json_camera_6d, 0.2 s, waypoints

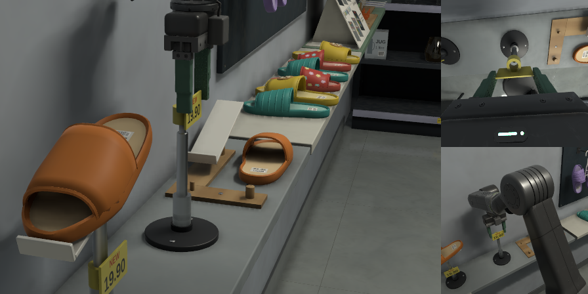R -38 -69 1018, -2 95 31, 27 -29 92, 69. Camera 464, 2 -95 -31
{"arm": {"position": [-0.038, -0.069, 1.018], "rotation": [-0.964, -0.098, 0.247, 0.265, -0.291, 0.919], "gripper": 0.069}}

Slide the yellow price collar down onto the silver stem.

{"arm": {"position": [-0.037, -0.057, 1.023], "rotation": [-0.964, -0.099, 0.247, 0.266, -0.291, 0.919], "gripper": 0.059}}
